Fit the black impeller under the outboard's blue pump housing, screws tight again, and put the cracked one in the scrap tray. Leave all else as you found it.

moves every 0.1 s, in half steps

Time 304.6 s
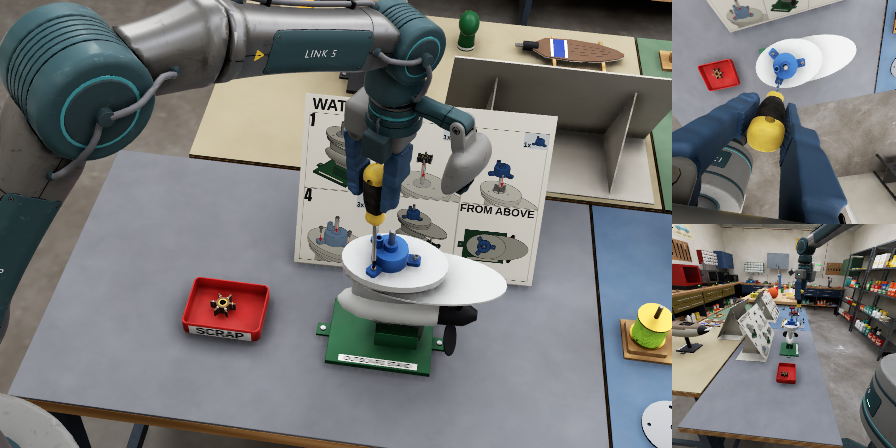C546 R524704458500600500586500449031e449616403

R510496513498390501500
R510498511501386502500
R504496514500386500500
R498496516500386500500
R494496517500386500500
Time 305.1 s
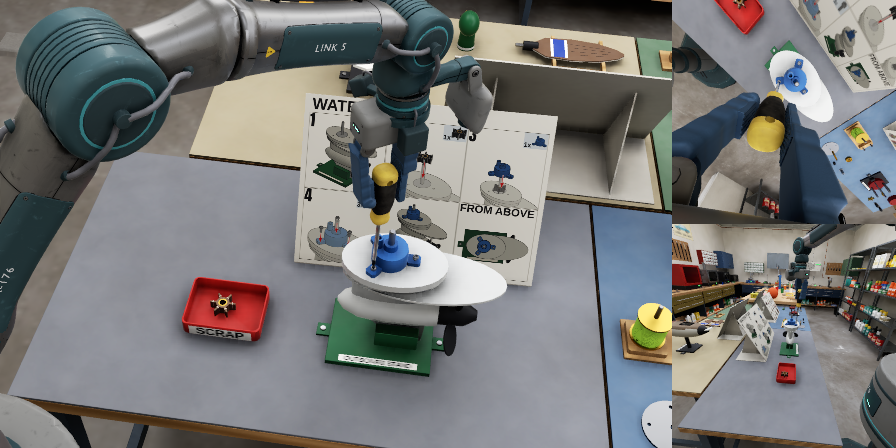C546 R526704462500600500586500551031e452619406

R493498512502386501500
R489496512501386501500
R483496511500386500500
R480496510500386500500
R481496505500386500500
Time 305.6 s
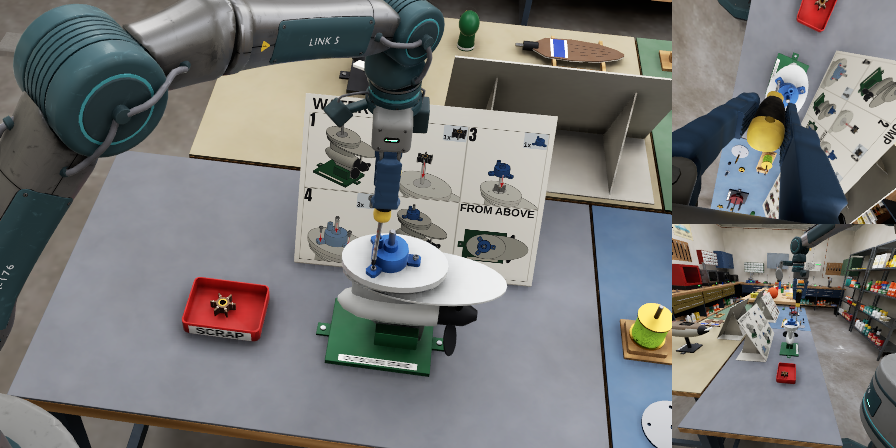C546 R523704466500600500494500600031e451619408

R484496501500386502500
R481496501498386501500
R480498499497386501500
R479496490500386500500
R482496486500386500500
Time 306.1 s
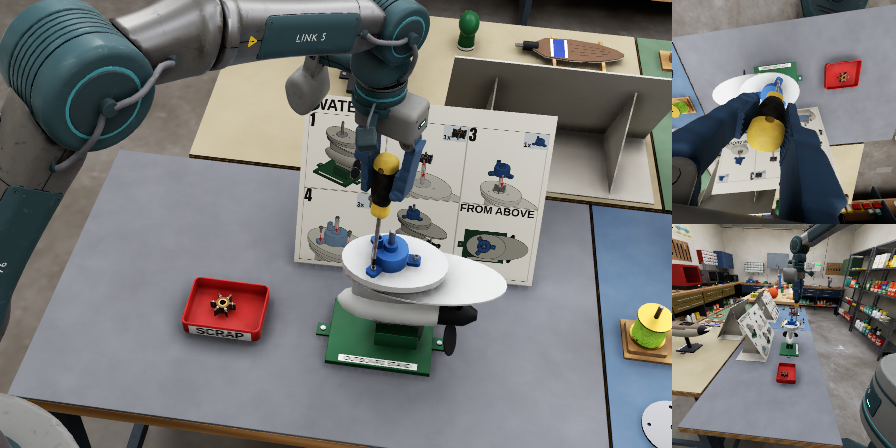C546 R519704465500600500409500541031e448617407

R486496484498386501500
R490498484498384500500
R496498484498384502500
R496496481500386500500
R500496482500394500500
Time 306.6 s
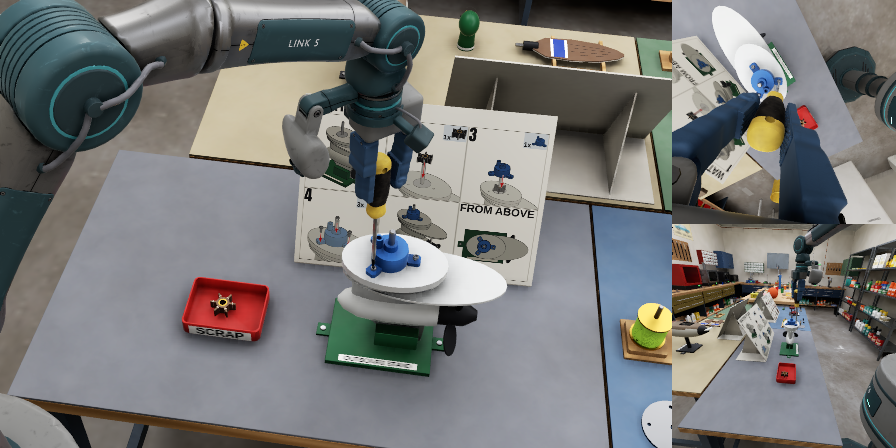C546 R518705461500600500421500438031e446614404

R499494489498434499500
R497496497499478498500
hold
R497498500500500500500
hold
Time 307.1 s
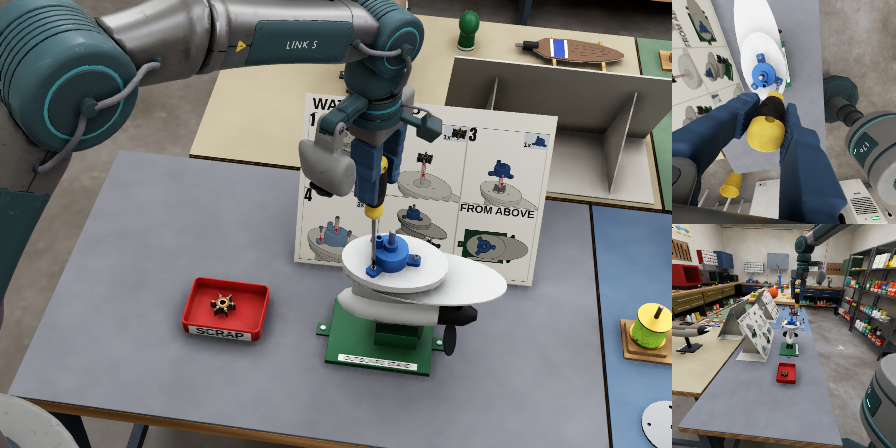C546 R518704460500600500443500418031e446614404

hold
R497506500
R496516498502506499500
R495514503502546499500
R497506512500592500500
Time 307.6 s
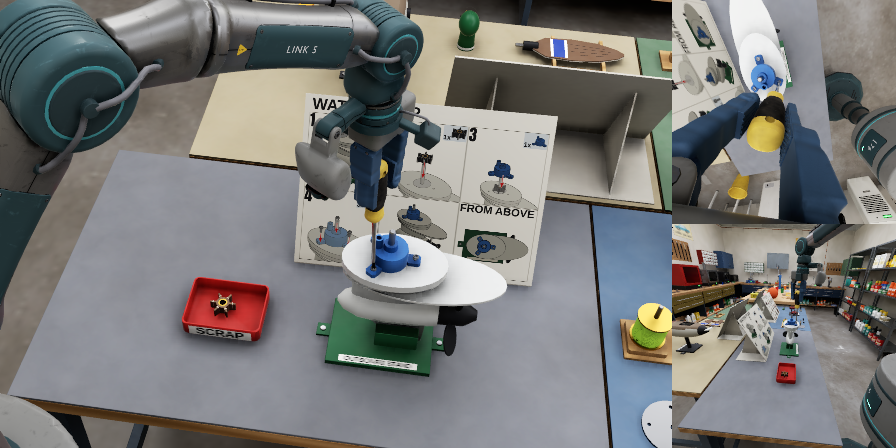C546 R518706460500600501432501427031e446614404

R498506516500612500500
R501506516500616500500
R504506512503616499500
R506506511502616498500
R510506508502616500500
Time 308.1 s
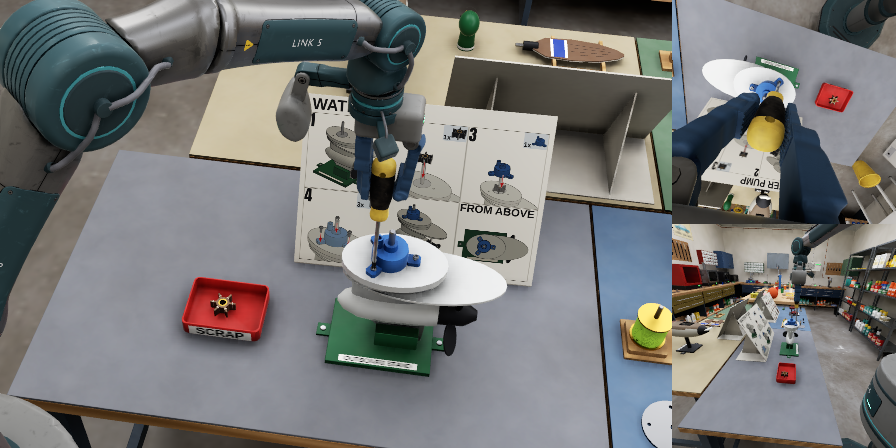C546 R519706464500600500403500526031e448617407

R512506505502616499500
R513506502502616499500
R511506501500614497500
R511506496501614498500
R512506493501616498500
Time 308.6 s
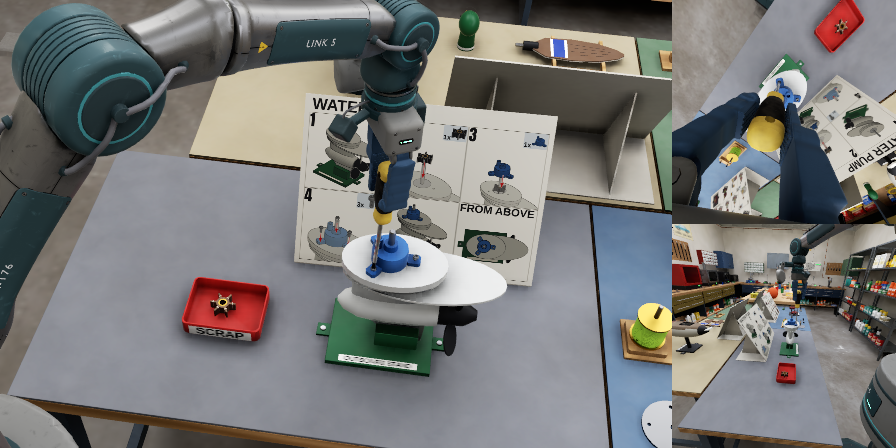C546 R523706466500600500477500597031e451619408

R512506491500616500500
R510506488500616500500
R505506485500616498500
R501506482501616497500
R497506482500616497500
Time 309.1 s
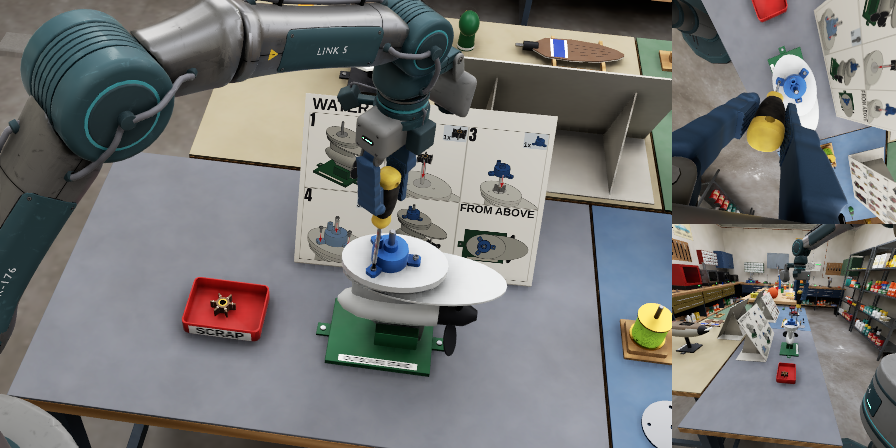C546 R526706462500600500576500565031e452620407

R496506483498616499500
R492506485498616499500
R490506485500616500500
R485506485500616498500
R482504491500608498500
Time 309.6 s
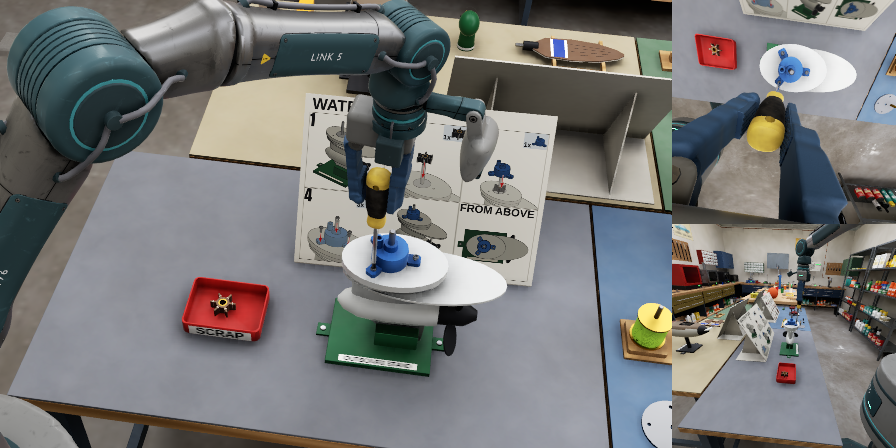C546 R524706458500600501593500462031e451617404

R487496495499568498500
R498488501498516501500
R504486505498456501500
R508490507500410500500
R506494510500390500500
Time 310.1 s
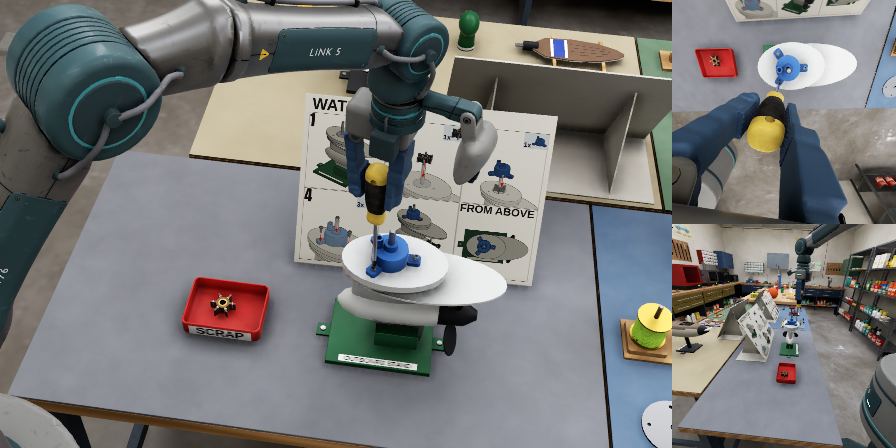C546 R525705459500600499595500467031e451617405

R503496509502386499500
R501496512502386500500
R499496514500386500500
R495498515500386500500
R491496515500386500500
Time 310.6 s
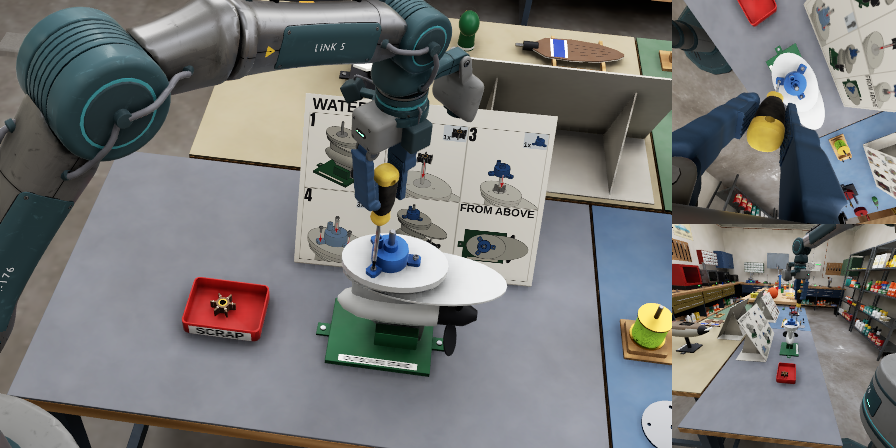C546 R526705463500600500573500568031e452619407

R486496512500386500500
R484496509500386500500
R486496508499386503500
R485496507498386502500
R484498501500386502500
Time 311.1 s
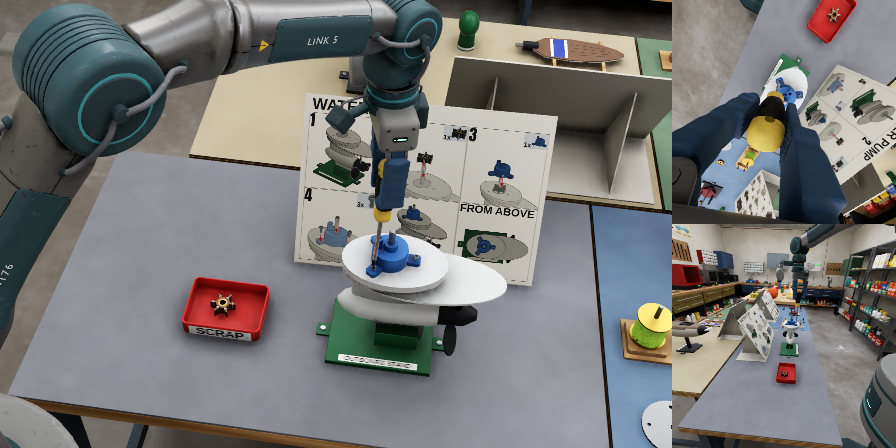C546 R523705466500600500473500596031e451619408

R478496496500386500500
R479496493500386500500
R484496491499384502500
R487496490498384501500
R487498486498386501500
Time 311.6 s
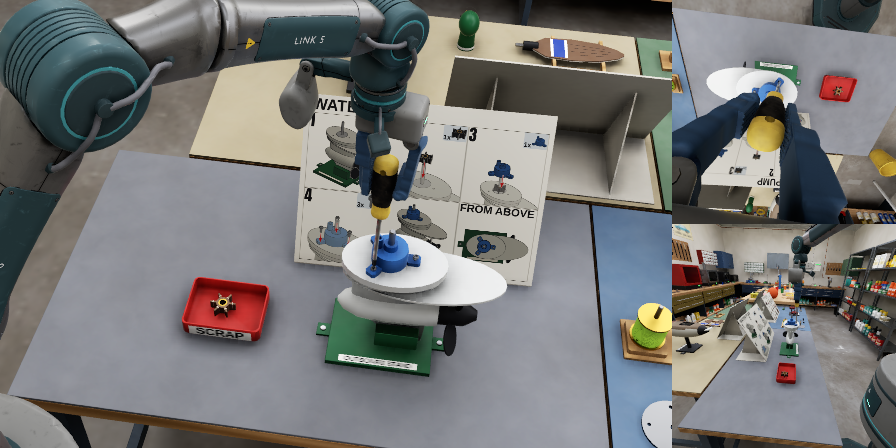C546 R519705464500600500402500520031e448616406

R489496484498386500500
R494496482500386500500
R498496483500386500500
R502496483500394500500
R500498490498434499500
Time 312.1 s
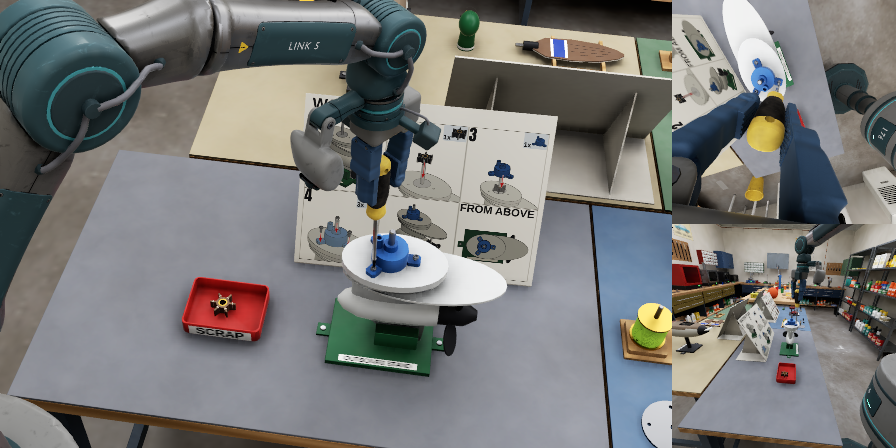C546 R518705460500600500435500424031e446614403

R497498497499478498500
hold
R497496500500498500500
hold
hold
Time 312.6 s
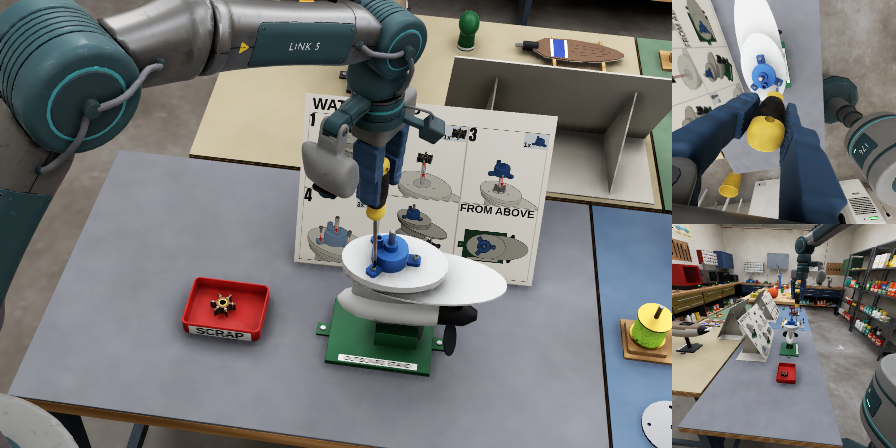C546 R519705460500600500443500418031e446614404

R496508501
R495516503500508500500
R492512506502548499500
R493506510502592499500
R497506517500612500500
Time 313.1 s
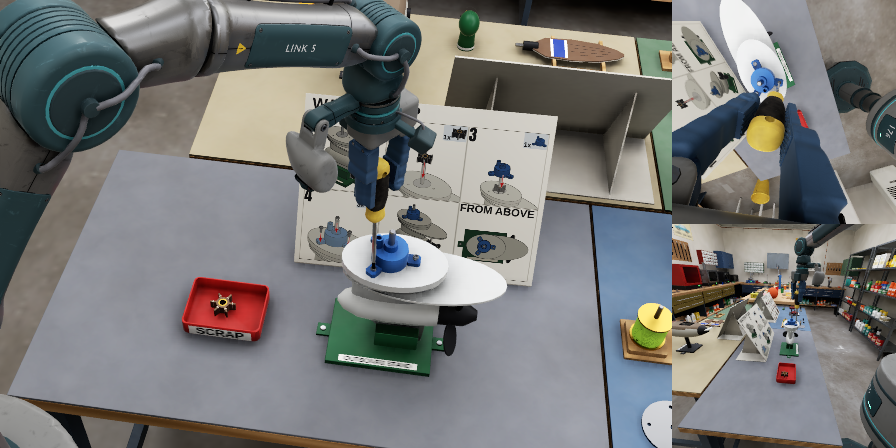C546 R518706461501600500418501442031e446615404

R501506516502616501500
R505506515502616501500
R506506509504616499500
R506506508504614498500
R512506507502614499500
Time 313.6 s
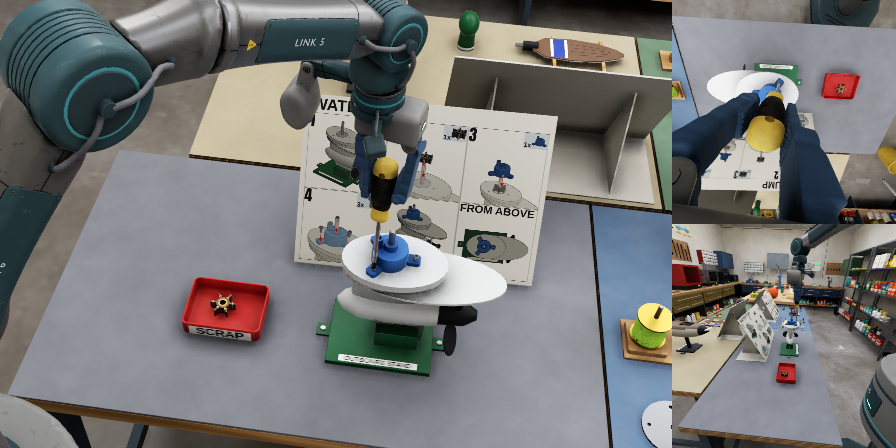C546 R520706465500600500411500546031e449617407

R513506504502616499500
R514506501502616499500
R512506494502616497500
R512506493502616496500
R512506491500616498500
